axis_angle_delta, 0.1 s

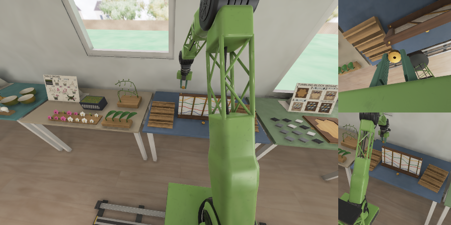R 845 178 1079, 0 -1 -100, -13 -99 1, 28. Base. Camera 22 204 1588, 71 8 -70, 11 -99 0

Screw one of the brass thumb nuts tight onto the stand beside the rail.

position: 1.1 1.1 -1.1; rotation: 0.07 0.00 1.00 7.3; gripper: 1.9
base: 0.0 0.0 0.0
